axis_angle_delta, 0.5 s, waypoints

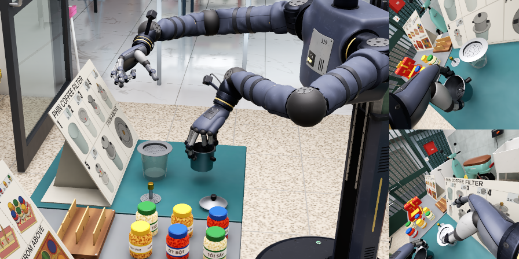R 655 -87 255, -10 87 -48, 99 11 0, 88, tips 15 -5 125, 23 98 126, 7 98 125, -10 40 66, -21 39 60. L 516 104 94, 0 0 -100, -93 -37 0, 61, tips 15 -9 124, 24 -86 125, 7 -85 125, -10 -40 60, -21 -39 54. Base. Camera 1066 1636 929, -29 -86 -43, -95 31 2

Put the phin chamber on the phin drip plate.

right position: 0.0 0.0 0.0; gripper: 8.8; thumb: 0.0 0.0 0.0; middle: 0.0 0.0 0.0; ring: 0.0 0.0 0.0; little: 0.0 0.0 0.0
left position: 4.0 -2.0 6.1; rotation: -0.01 0.00 -1.00 20.4; gripper: 4.6; thumb: 0.2 -2.1 -0.2; index: -0.1 1.1 -0.1; middle: 0.0 1.1 -0.2; ring: 0.0 -0.2 -0.4; little: 0.0 -0.2 -0.3
base: 0.0 0.0 0.0
